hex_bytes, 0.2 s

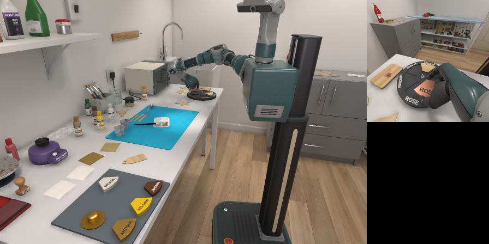R 70 481 1661, 15 83 54, 96 -1 -27, 32, tips 15 15 125, 14 80 126, 6 45 62, -10 43 56, -22 42 50. Base. Camera 554, 0 41 91, 100 -1 0

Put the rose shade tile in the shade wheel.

8CB80A93B7B77F5870D1E80080080080E7F87FE800800800800800800800800800800800800
